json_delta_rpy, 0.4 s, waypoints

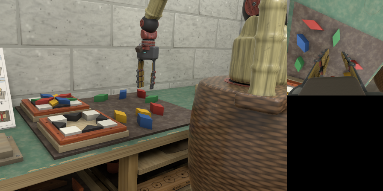R 614 -184 970, -1 1 -100, -97 -24 0, 47. Base. Camera -138 673 1186, 65 -73 -23, -74 -67 5

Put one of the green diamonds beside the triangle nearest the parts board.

{"arm": {"position": {"x": 4.8, "y": -55.9, "z": -22.5}, "rotation": {"roll": -0.4, "pitch": 0.0, "yaw": 3.6}}, "base": {"forward": 0.1, "left": 0.0, "turn_left": 0.0}}
